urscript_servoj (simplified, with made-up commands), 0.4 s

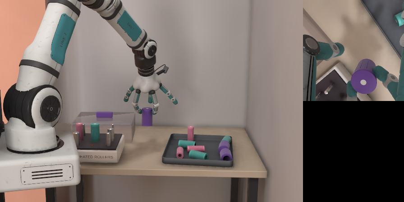R joints -43 22 103 17 34 147, 477 451 173, 15 36 -92, -40 -83 -39, 61, tips 0 -35 145, 98 -32 141, 25 30 146, -26 31 146, -95 -31 142. Torso joints 633. Base. Camera 84 -1135 554, 24 95 -22, 97 -25 0
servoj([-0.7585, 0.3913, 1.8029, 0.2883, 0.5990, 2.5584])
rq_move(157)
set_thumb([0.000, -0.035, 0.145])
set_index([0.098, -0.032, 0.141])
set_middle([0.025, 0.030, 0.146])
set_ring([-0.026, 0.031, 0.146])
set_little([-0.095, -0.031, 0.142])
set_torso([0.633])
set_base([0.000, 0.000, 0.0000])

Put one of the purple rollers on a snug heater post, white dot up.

servoj([-0.8948, 0.1904, 2.0250, 0.2972, 0.5636, 2.5546])
rq_move(181)
set_thumb([0.000, -0.036, 0.145])
set_index([0.097, -0.032, 0.141])
set_middle([0.021, 0.029, 0.145])
set_ring([-0.021, 0.030, 0.145])
set_little([-0.094, -0.030, 0.143])
set_base([0.000, 0.000, 0.0003])
